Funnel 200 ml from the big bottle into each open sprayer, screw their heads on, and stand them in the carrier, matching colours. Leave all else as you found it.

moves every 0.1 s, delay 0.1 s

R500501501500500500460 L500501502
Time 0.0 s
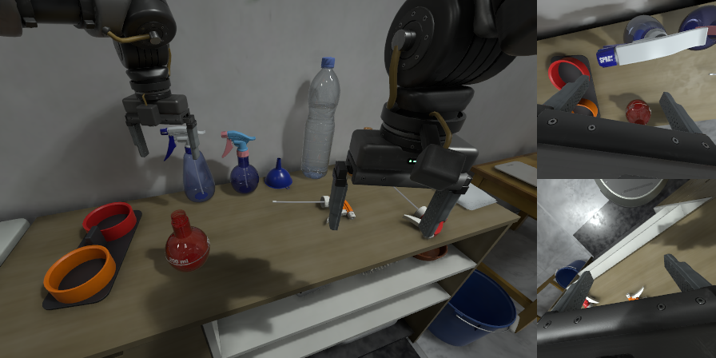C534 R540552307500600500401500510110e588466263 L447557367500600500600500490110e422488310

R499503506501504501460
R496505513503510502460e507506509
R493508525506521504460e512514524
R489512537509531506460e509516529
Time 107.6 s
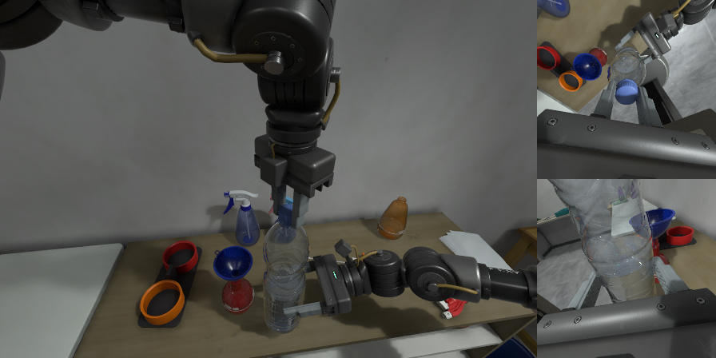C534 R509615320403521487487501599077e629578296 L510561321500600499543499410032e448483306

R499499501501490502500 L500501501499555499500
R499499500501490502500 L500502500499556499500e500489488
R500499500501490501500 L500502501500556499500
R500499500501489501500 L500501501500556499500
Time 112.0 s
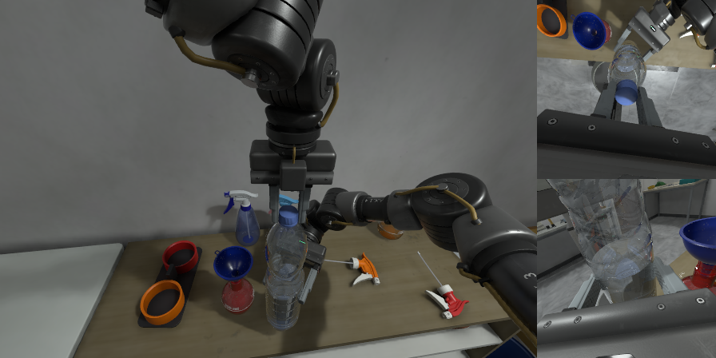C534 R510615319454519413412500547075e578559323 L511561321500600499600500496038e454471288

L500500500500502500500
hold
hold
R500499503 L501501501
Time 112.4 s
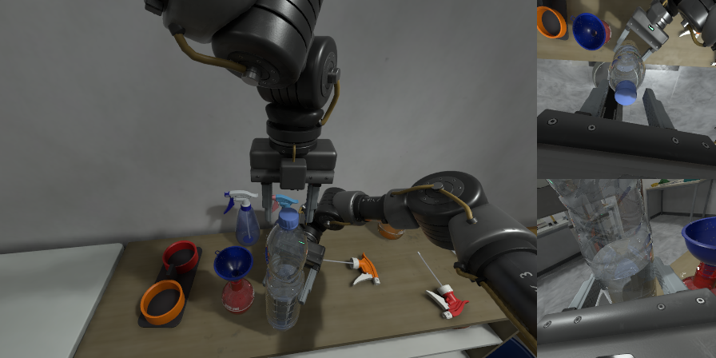C534 R510615319456520413411499545075e577559324 L511561321500600499600499495054e454471288

R502498509500504501500 L500496501
R503496518500508501500 L499489502
R506493532499515500500 L496484503499498499500
R509492542499520500500 L493487505497496499500
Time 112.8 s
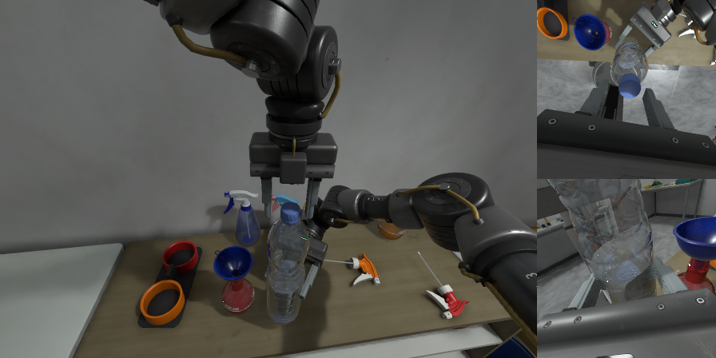C534 R511613325447520418416499554075e581560323 L510557321501600498600499495054e453470286

R511491547500525500500 L484505510494491498500
R511491546500527501500 L476526515490487496540
R511492541499528501500 L469545518488484496540
R511493538499528500500 L466553520487483496540
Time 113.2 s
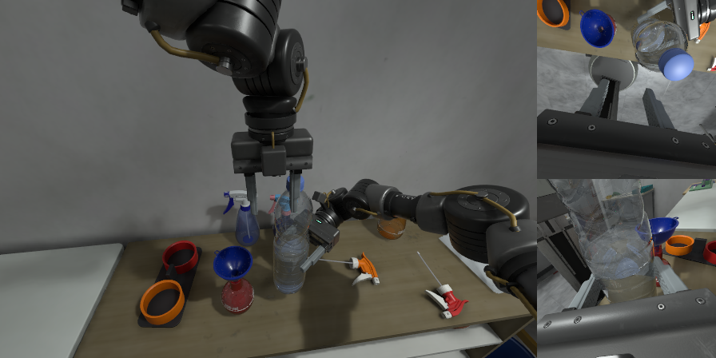C534 R515610342422520441440498580075e595565319 L502564326506599487599495512062e443475297

R512492533500528500500 L465556520486482497540
R514491529500529500500 L465556519486482497533e458545545
R515493526500529501500 L466554519486483498500e459549542
R515494524500528501500 L469550518487484499500e463549534
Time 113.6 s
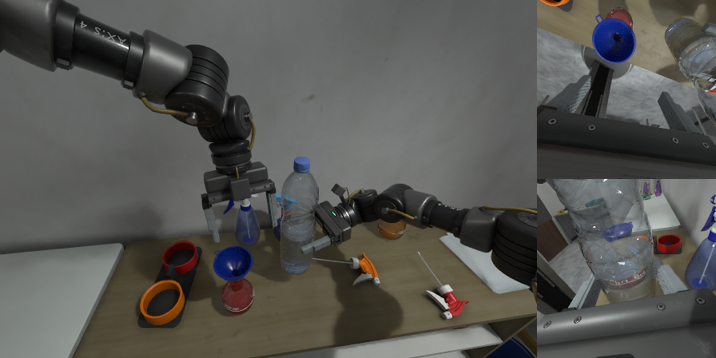C534 R520608354405521475475499597076e614570310 L488586333515595471593496536110e429493315

R515494523500528501500 L475540514489487499500
R516494520500528501500 L483528509493492500500
R517494518500529501500 L492513504497496500500
R519495517501529501500
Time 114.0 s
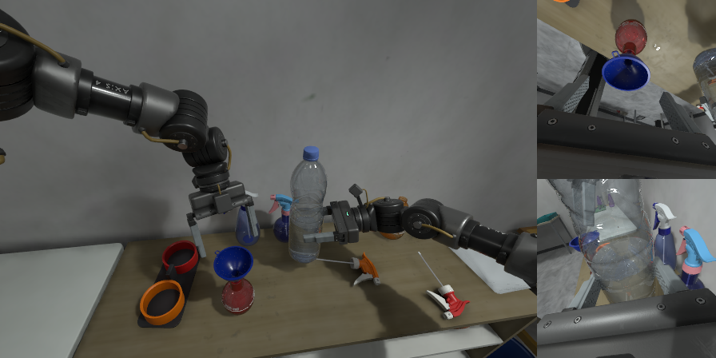C534 R527606363404521518518499598076e627577298 L480598337520591463587500548110e422504322

R520496517500529501500
R520497517500528501500
R521498518500528501500
R523499518501528501500
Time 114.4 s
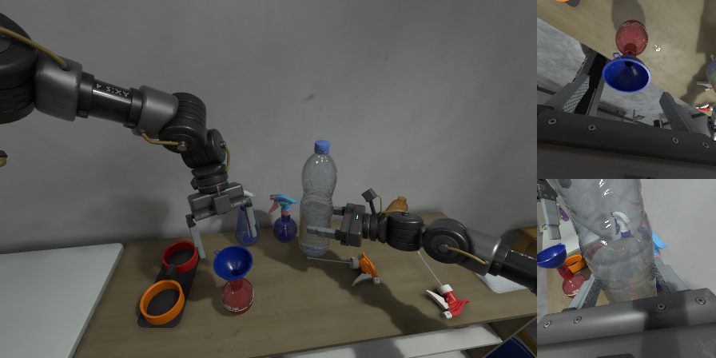C534 R536606370418521554555498584076e635581289 L481598337520591463587500548110e422505322

R526500519501528501500 L500501501
R527502519500528501500
R529503522500528501500
R530504523500528501500
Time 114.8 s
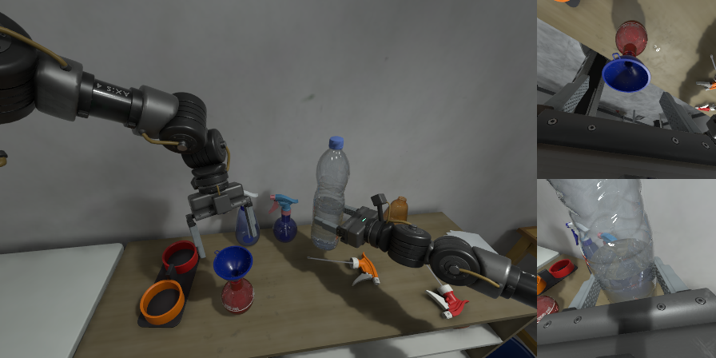C534 R546607377441521578579498561076e636587285 L481598337520591463588500548110e422505323

R533505526501528501500
R537507529501528501500
R539509532501528501500
R540511534500526501500
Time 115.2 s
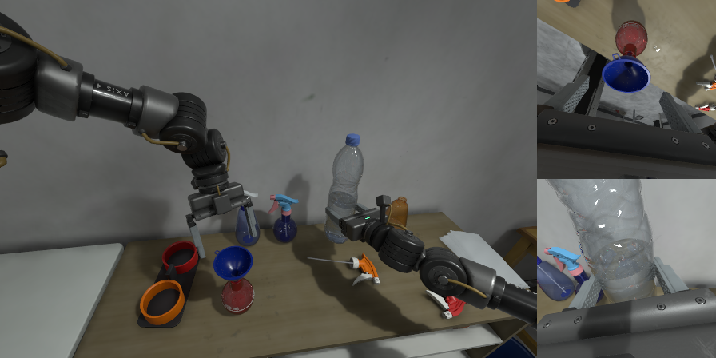C534 R562611389478521595597498522076e632594285 L481598337520591463588500548110e422505323

R537514534500523500500
R532516531500519500500
R521519520500513500500
R513518512501508501500
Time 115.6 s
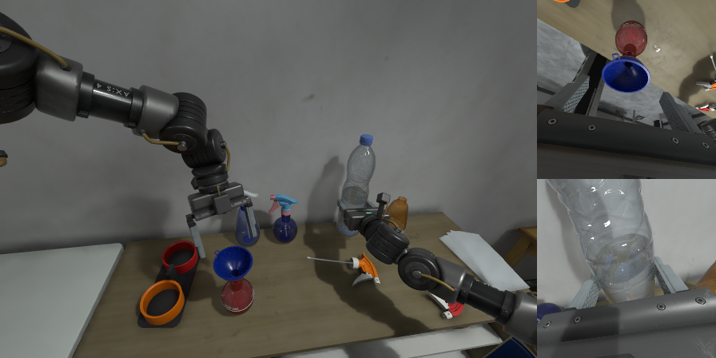C534 R573618399500522598600498501076e624599289 L481598337520591463588500548110e422505322

R504515505
R500511502
R499507500
R500504500
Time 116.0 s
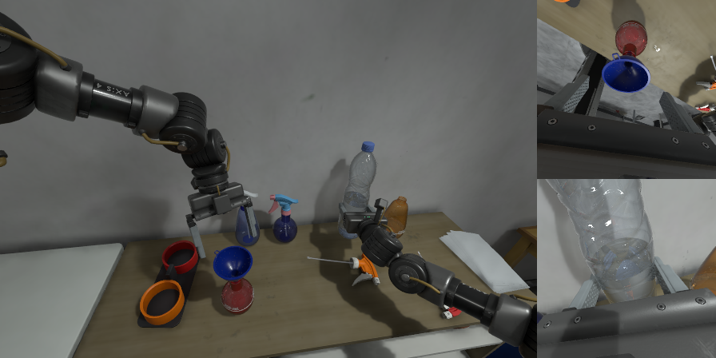C534 R575622401502520598600499498075e622602290 L481598337520591463588500548110e422505323

hold
hold
hold
hold
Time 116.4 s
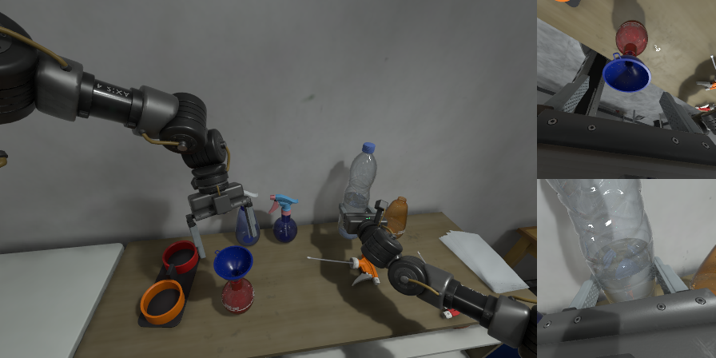C534 R575622401502520598600499498075e622602290 L481598337520591463588500548110e422505323

hold
L500501502
L500501503
hold
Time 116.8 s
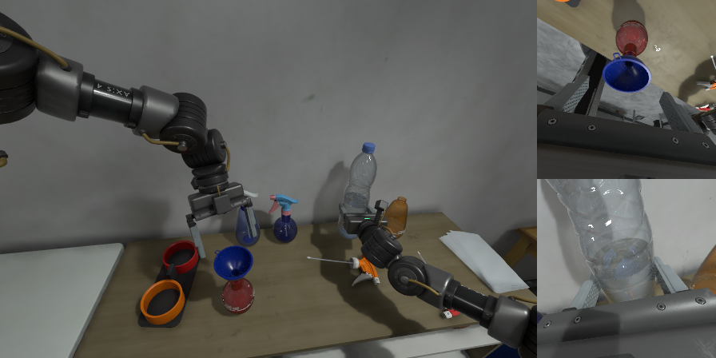C534 R575622401502519598600499498075e622602290 L481597338520591463588500548110e422505323

hold
hold
R500505502498500499535
hold
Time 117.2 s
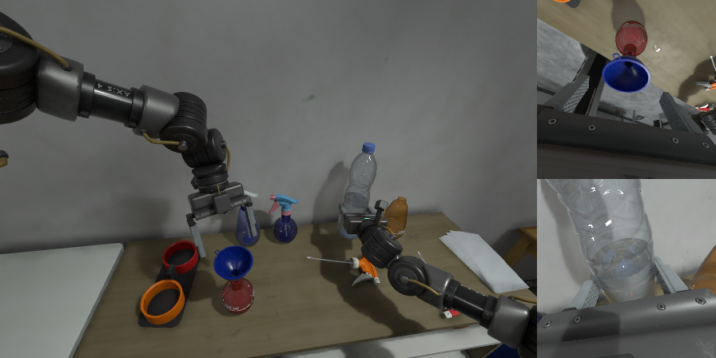C534 R575623401502520598600498498079e622602290 L481597338520591463588500548110e422505323

R500505502
hold
hold
hold
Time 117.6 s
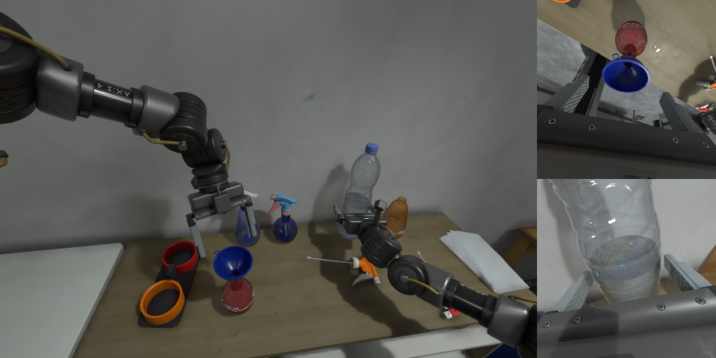C534 R574623401502521598600498498110e621602290 L481597338520591463588500548110e422505323

R500500498
R500500492
R500498482
R499496471e518496485
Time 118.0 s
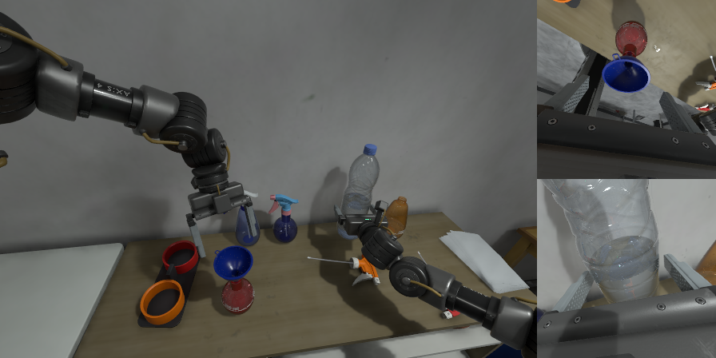C534 R574622397502521598600498498110e623602288 L481597338520591463588500548110e422505323

R499493463501499502500
R499492461502499506500
R497491462504498515460
R495490466508496525460
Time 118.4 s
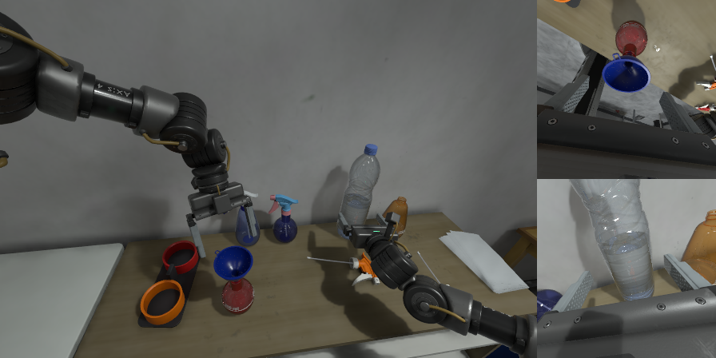C534 R573618380498517598599511500106e630602280 L481598338520591463588500548110e422505323

R494489469510493535460
R493489470510491541460
R493488471509488543462e515504470
R493488471508486543500e514502472
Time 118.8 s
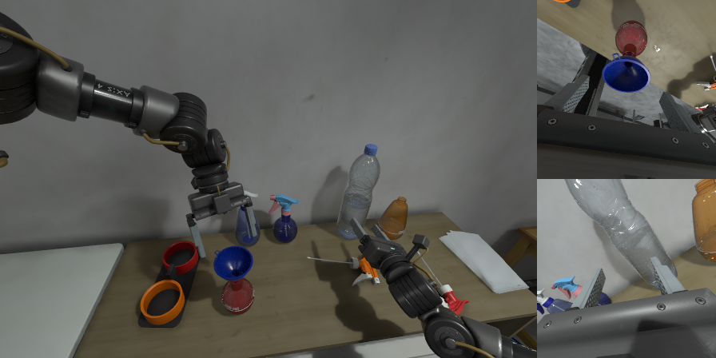C534 R571614369483501598582555514063e636605268 L481598338520591463588500548110e422505323

R492488470506483543500e513501473
R492488469504481543500e511501475
R493488469502479542500
R493489469500477540500
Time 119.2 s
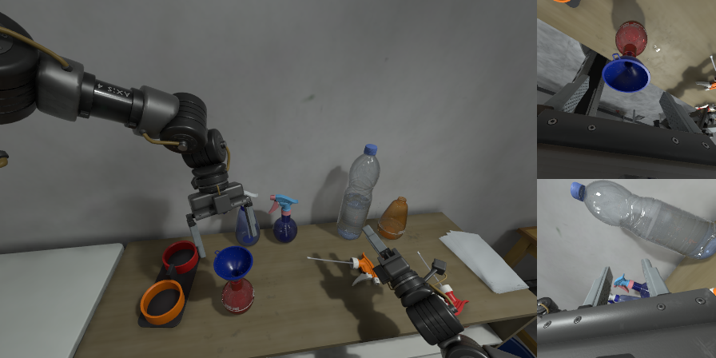C534 R568608355462476590525591534047e640606259 L481598338520591463588500548110e422505323

R493489470498476538500
R493489470497474536500
R494491475497477529500
R496494482498482521500
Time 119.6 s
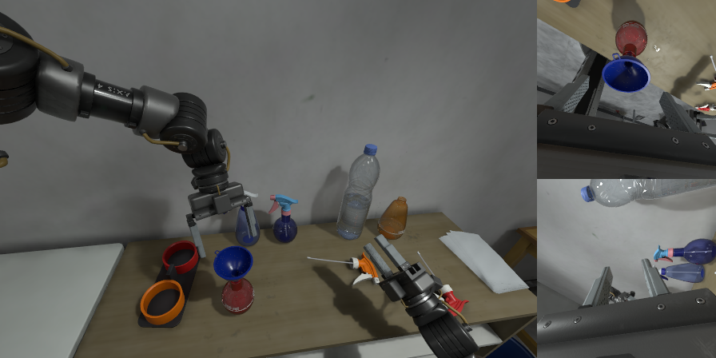C534 R565604344451461578476592531047e642606253 L481598338520591463588500548110e422505323

R498497490498489512500
R499500496
hold
R499502501500500500500
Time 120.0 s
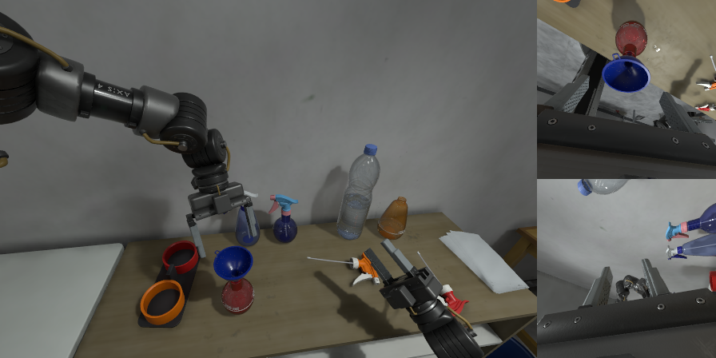C534 R565602341448457574464589527047e642606252 L481598338520591463588500548110e422505323

hold
L500502501
L501507499
L503512496
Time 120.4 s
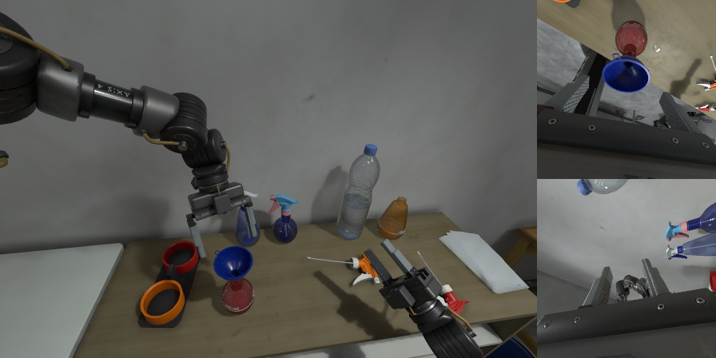C534 R565602341448456573463589527047e642606252 L481598337520591463588500548110e422505323

L504520493499501500500e494514507
L505525491e493519509
L505526491
L504521493
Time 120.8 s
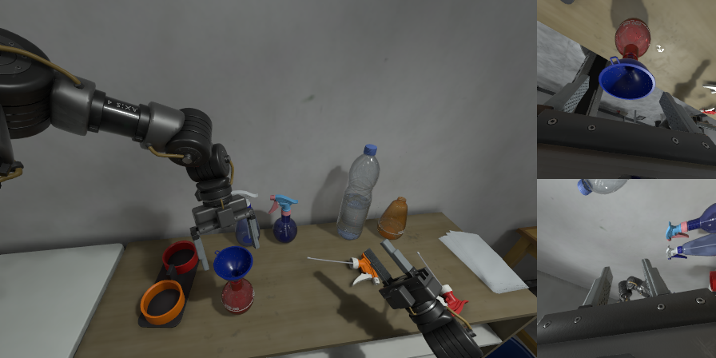C534 R565603341448457574464589527047e642607252 L482607334520590462588501548110e422512327

L503514496
L502509498
hold
L500503501500500500471
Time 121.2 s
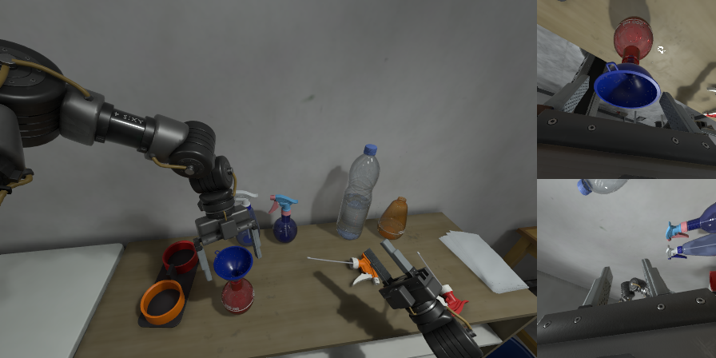C534 R565602341448457574464589527047e642606252 L483610332520590462588500548110e422515328

hold
hold
hold
hold
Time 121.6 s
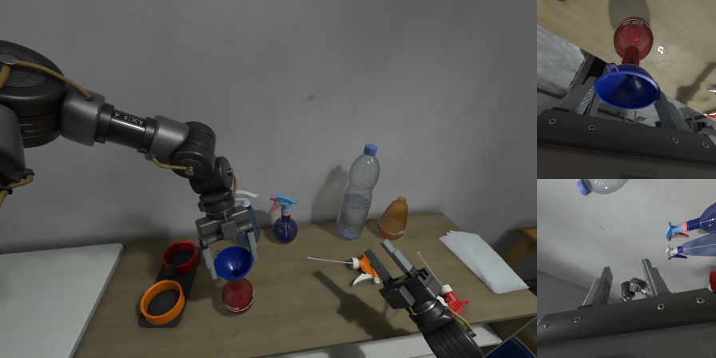C534 R565602341448457574464589527047e642607252 L483610332520591462588500548085e422515328

hold
L500501501
L500497501
L500491501
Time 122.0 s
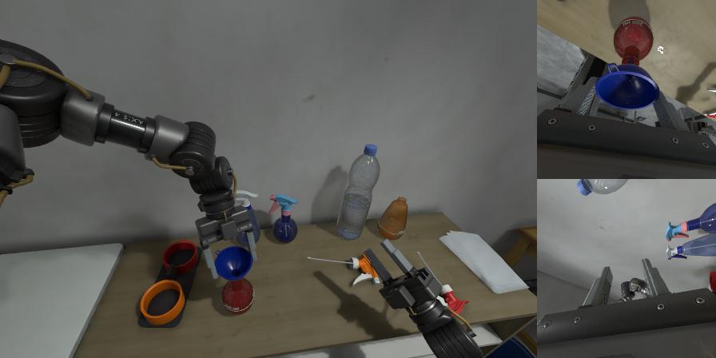C534 R565602341448457574464589527047e642606252 L483609332520590462588500548084e422514328

L500483501
L500478502
L501476502500499499500
L504478503500497498500
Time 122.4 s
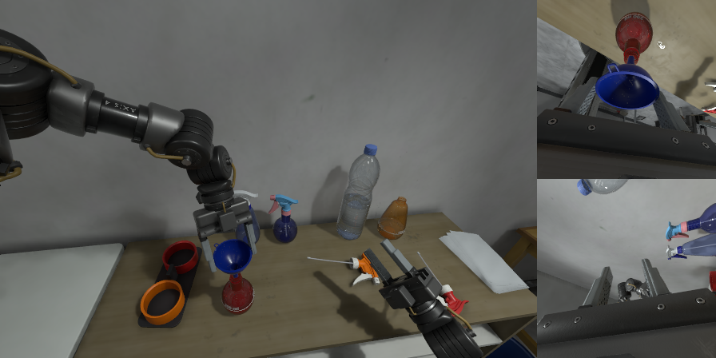C534 R565602341448456573464589527047e642607252 L484600332521590463588499548084e420509325

L513482504499490496500
L523485507499482492500
L535488510498473487500
L543488513496466483500
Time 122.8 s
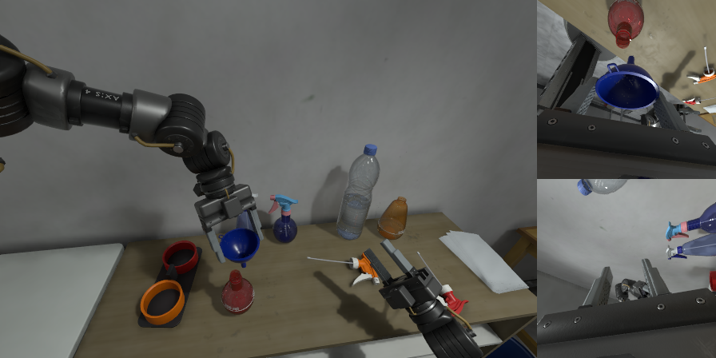C534 R565603341448457574464589527047e642607252 L492595334537587468575493566084e413512325

L548490514493463480500
L549491515491463478500e475538505
L549493515488464477500e480541506
L549494515486466475500e486544507
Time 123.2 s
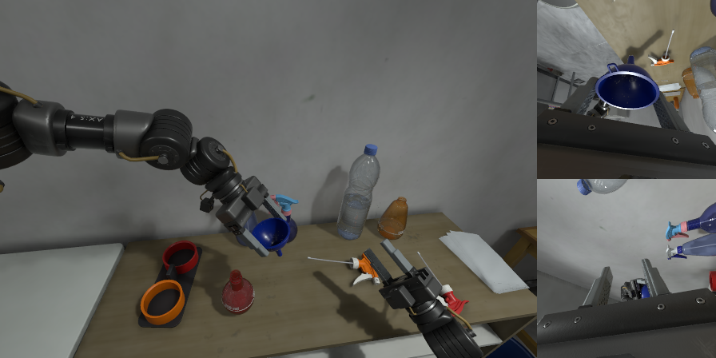C534 R565602341448457574464589527047e642606252 L513590340574567488525489596084e404526327

L547496516485468473500
L547499515483471472500
L545501515482474471500
L545503515480476469500
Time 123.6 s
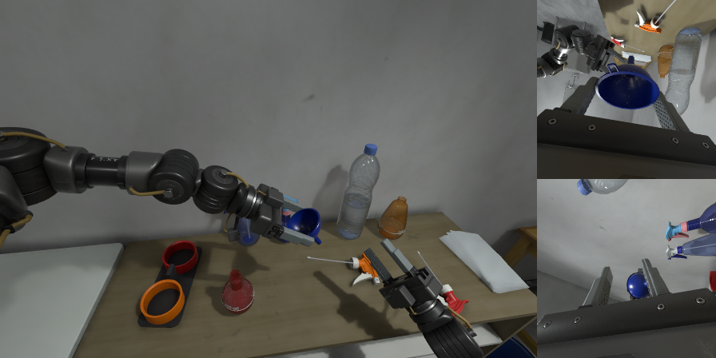C534 R565602341448457574464589527047e642606252 L532589345594534509487511599084e405548331

L542505514480479468500
L538508513482482470500
L529509510486486476500
L520508508490491483500e521544493
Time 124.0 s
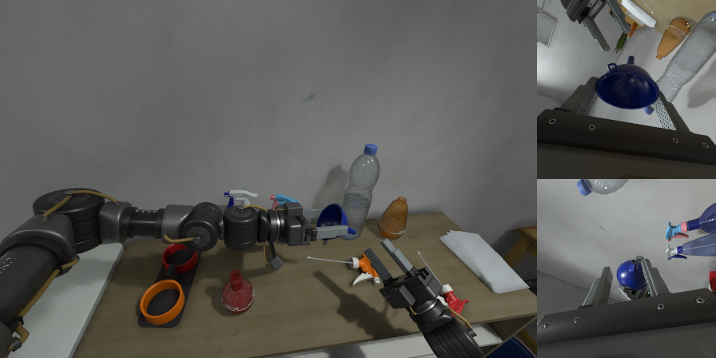C534 R565602341448457574464589527047e642606252 L545590350597503526475540588084e414578331

L510505504495496491500
hold
hold
hold
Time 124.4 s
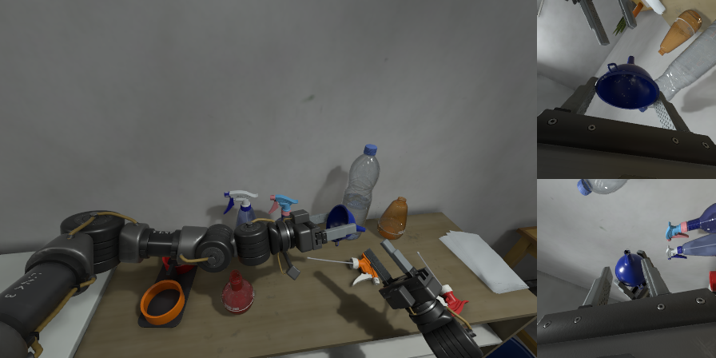C534 R565603341448457574464589527047e642607252 L547591350596499528475544587084e418584330

hold
hold
hold
hold
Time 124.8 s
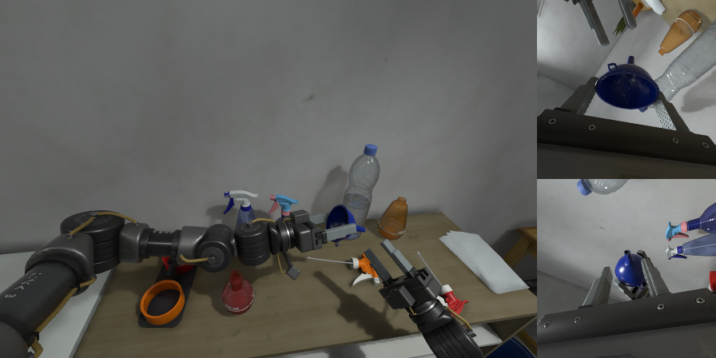C534 R565603341448457574464589527047e642607252 L547591350596499528475543587084e417584330

L501502501
hold
hold
L500501501
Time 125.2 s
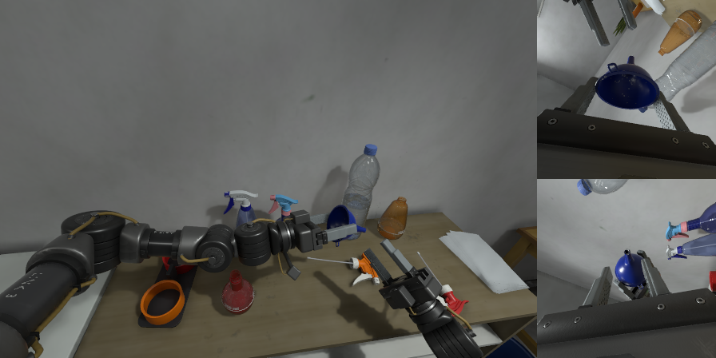C534 R565603341448457574464589527047e642607252 L547592350596499528475543587084e418584330

hold
R498501504500500501500
R496499509
R491496516500501502500
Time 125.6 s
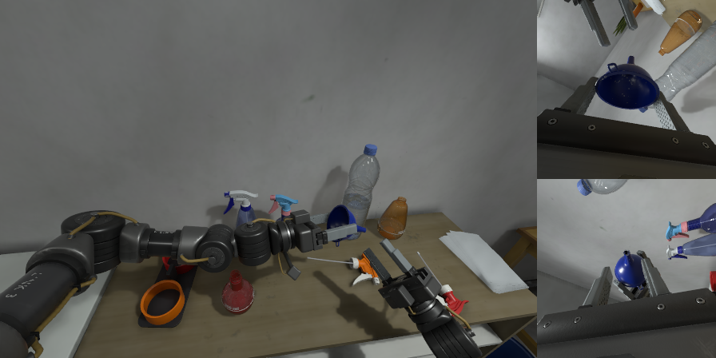C534 R564602343448456573463589527047e641607253 L547591350596499528475543587084e418584330

R487493522500501502500e491504517
R485491524
R487491522
R490494516
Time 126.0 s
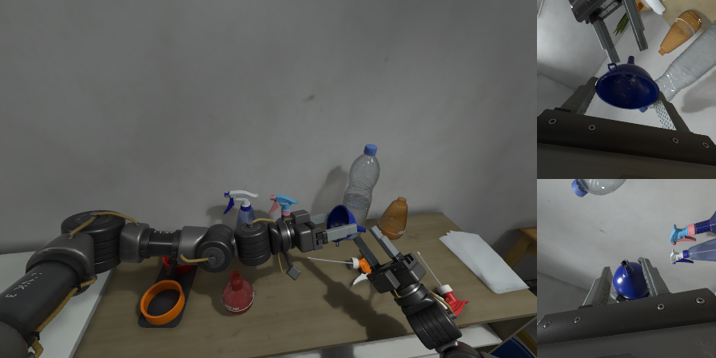C534 R559599351450455574461588528047e637609260 L547591350596499528475543587084e418584330

R494496510
R497499505
hold
hold
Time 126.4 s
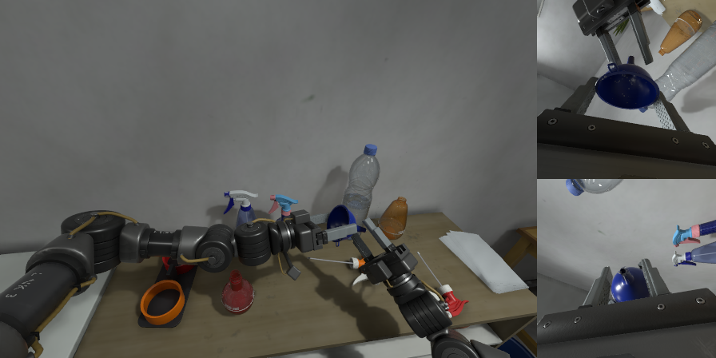C534 R557597353450455574461588527047e636609263 L547591350596499528475543587084e418584330

R500502501500500500467
hold
hold
hold
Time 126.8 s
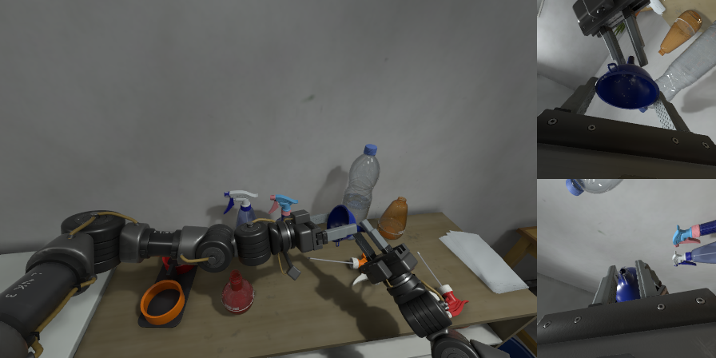C534 R557597353450455574461588528015e636609263 L547592350596499528475543587084e418584330

hold
hold
hold
hold
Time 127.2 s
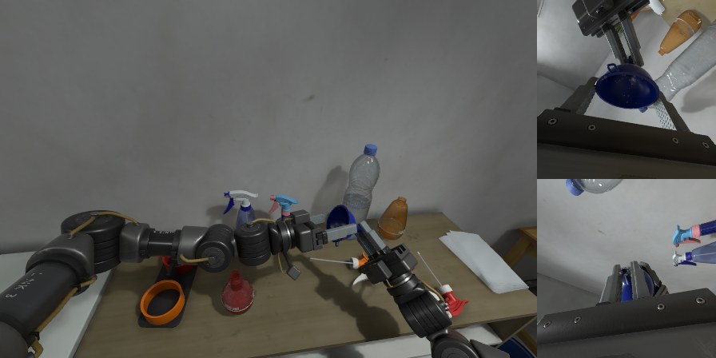C534 R557597353450455574461588528015e636609263 L547592350596499528475543587085e418584330

L500502501500500499525
hold
hold
hold
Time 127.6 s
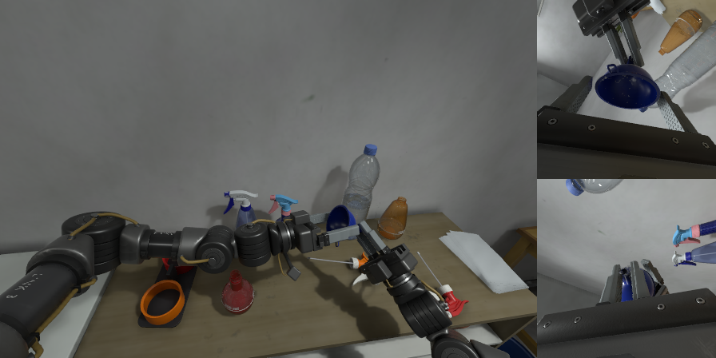C534 R557597353450455574461588528015e636609263 L547592350596498528475543587110e418584330

hold
hold
L496501500
L490501498
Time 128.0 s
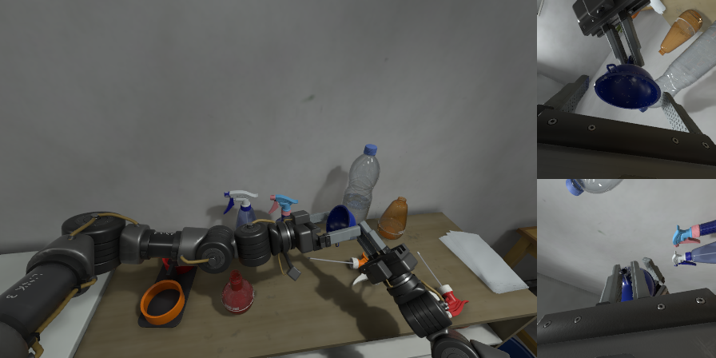C534 R557597353450455574461588528015e636609263 L546591350596498528475543587110e417584329

L481502496498500500500
L472502493496500499500
R499503503499502497500 L471502494488500498460
R498505507499505492500 L476502496476500495460
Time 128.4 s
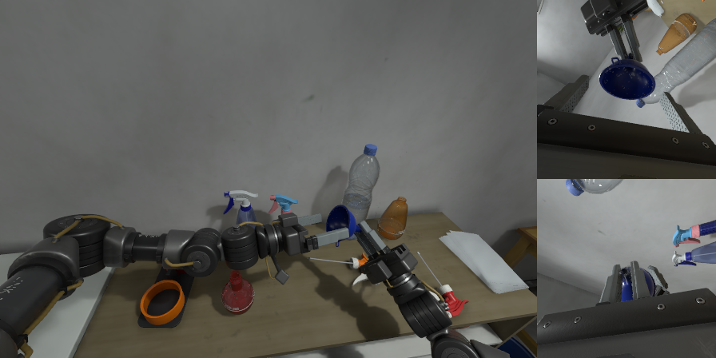C534 R557597353450456574463589528015e636609263 L537592347596499528476550583110e408584327

R497509513498509484500 L485502499464499493460e483496495
R495515520498514474500 L492504502454499491460e490495498
R493519525497516465500 L497503504449498489500e494495500
R492520527496516460500 L498503505447497488500e496496500
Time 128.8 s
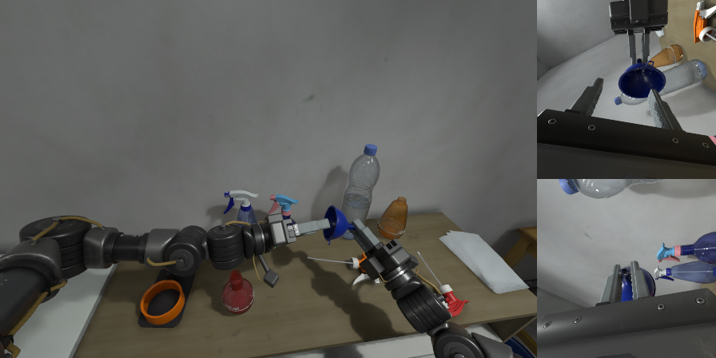C534 R555602360452474584497596529015e637606267 L533592347596505529483589541067e403583326

R493520527495514457500 L497502505446496489500e496497499
R493521526495512456500 L497502504446495489500e496497499
R493521526494509456500 L497503504447494489500e497499499
R493522526492505456500 L497503504447493489500e497497500
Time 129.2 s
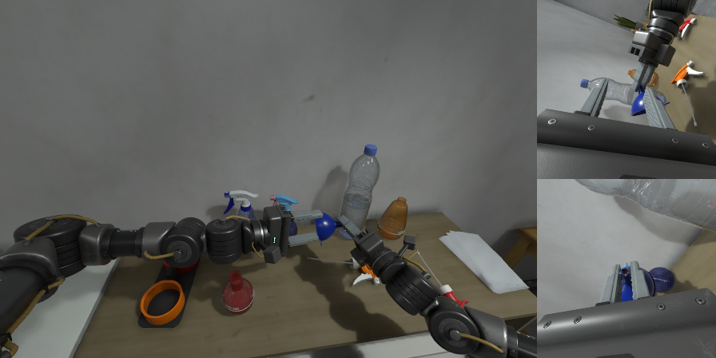C534 R552609370461506592556581518015e635600277 L532593348595511529498595470056e403582325

R494521525491502457500 L497503505447492489500e497497500
R495520523491500459500 L497502505447491488500e499495501
R495518521490498462500 L498503504447491488500
R495516520490496465500 L498503504447490488500
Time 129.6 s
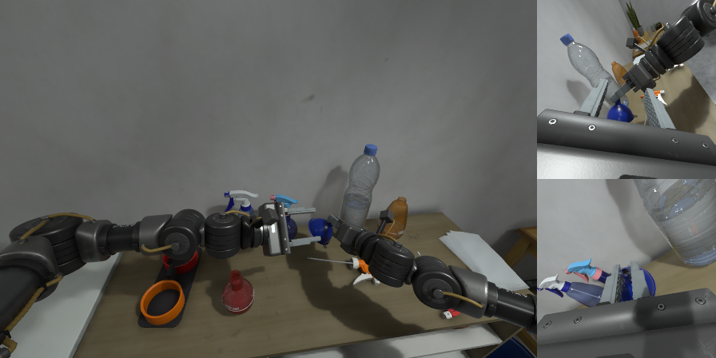C534 R550617379474536590591539511015e630588291 L531593350594518529517550415056e402581325

R495517523490495470500 L497503504448489489500
R493521528490495473500 L497503504447488489500
R490526534491496479500 L497502504448487489500e500494502
R487530538494497486500 L497503504448486488500e500494502
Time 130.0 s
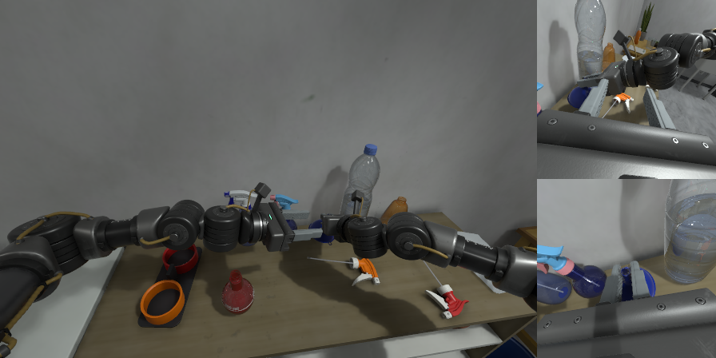C534 R547625392486555582599502515015e618580305 L529593351592526529536471411056e402581326

R489531533496498493500 L497503505449485489500
R493528522 L498503504451485490500
R496523511 L499501504459487491500
R498519504 L499502502470490493500
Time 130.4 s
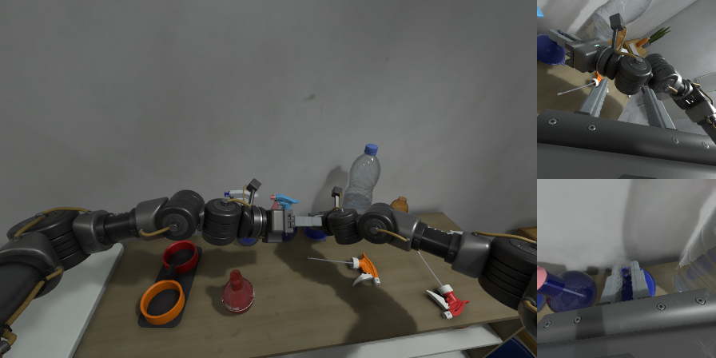C534 R544634399488558581599499516015e608582310 L528594352590531529542422453056e403579326

R499513501 L499502502482494496500
R500509501 L499502502492498498500
hold
R501506501
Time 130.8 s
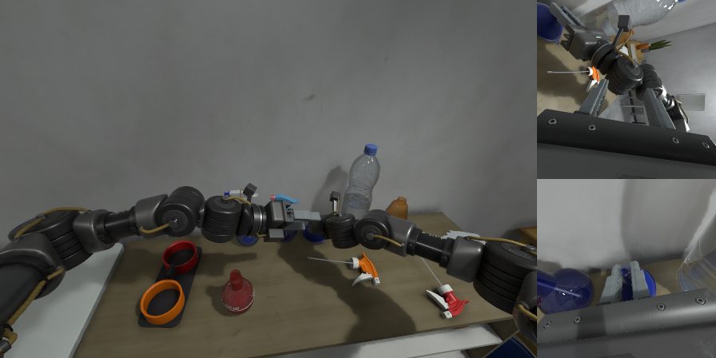C534 R544636400488557581599499516015e607584310 L528594352590532528541417463056e403580327

hold
hold
hold
hold
